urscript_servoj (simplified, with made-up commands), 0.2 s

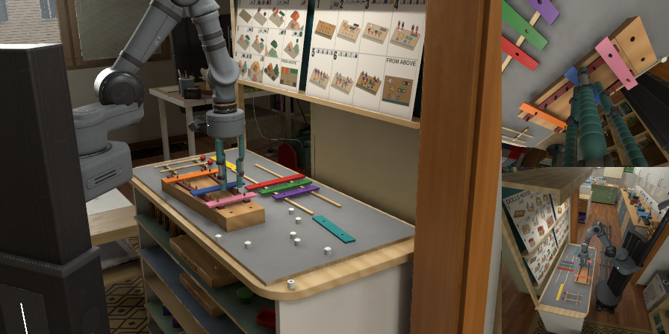R joints 3 39 30 135 -4 17 -11, 416 -182 81, 0 0 -100, -57 -82 0, 41. Torso joints 765. Base. Camera -839 -883 586, 85 43 -31, 44 -90 -4
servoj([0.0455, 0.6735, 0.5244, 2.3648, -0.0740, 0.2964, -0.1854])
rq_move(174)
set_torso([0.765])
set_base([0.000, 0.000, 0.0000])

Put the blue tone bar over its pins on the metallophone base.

servoj([0.0432, 0.6772, 0.5430, 2.3653, -0.0676, 0.2739, -0.1822])
rq_move(190)
set_base([0.000, 0.000, 0.0001])
